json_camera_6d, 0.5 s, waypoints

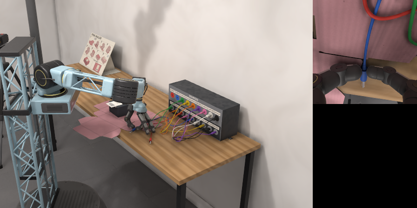R -128 151 2297, -8 99 15, 85 15 -51, 7, tips 0 -17 157, 30 112 166, 0 13 160, -30 109 169. Base. Camera 1112, 0 -91 -42
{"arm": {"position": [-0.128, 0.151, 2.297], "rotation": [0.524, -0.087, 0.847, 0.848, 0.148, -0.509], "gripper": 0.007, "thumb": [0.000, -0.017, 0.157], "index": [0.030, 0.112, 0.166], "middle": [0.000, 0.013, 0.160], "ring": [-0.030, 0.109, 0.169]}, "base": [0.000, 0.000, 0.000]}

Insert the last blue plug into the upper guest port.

{"arm": {"position": [-0.129, 0.144, 2.294], "rotation": [0.524, -0.084, 0.848, 0.848, 0.150, -0.509], "gripper": 0.000, "thumb": [0.000, -0.009, 0.153], "index": [0.030, 0.102, 0.173], "middle": [0.000, -0.002, 0.152], "ring": [-0.030, 0.102, 0.173]}, "base": [0.000, 0.000, 0.000]}
